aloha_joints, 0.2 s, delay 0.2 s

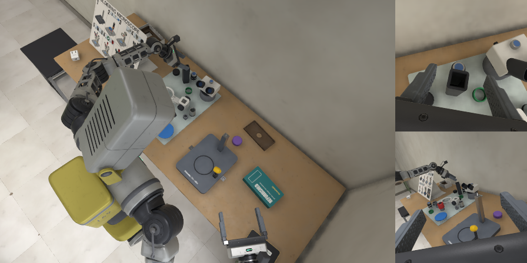R joints 122 140 -113 122 -29 73 -77, 253 -348 360, 55 83 -7, 83 -56 -1, 110. L joints 45 51 -41 70 -101 49 -25, 622 367 168, 64 -30 -71, -43 -90 -1, 70. Torso joints 454. Base. Camera 45 -296 1170, 33 28 -90, 75 -65 7
[0.791, 0.893, -0.711, 1.222, -1.770, 0.852, -0.435, 0.63, 2.121, 2.449, -1.976, 2.129, -0.502, 1.271, -1.344, 1.00, 0.454, 0.000, 0.000, 0.000]

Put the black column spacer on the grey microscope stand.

[0.763, 0.823, -0.720, 1.109, -1.754, 0.785, -0.528, 0.63, 2.121, 2.448, -1.977, 2.128, -0.502, 1.271, -1.344, 1.00, 0.454, 0.000, 0.000, 0.000]
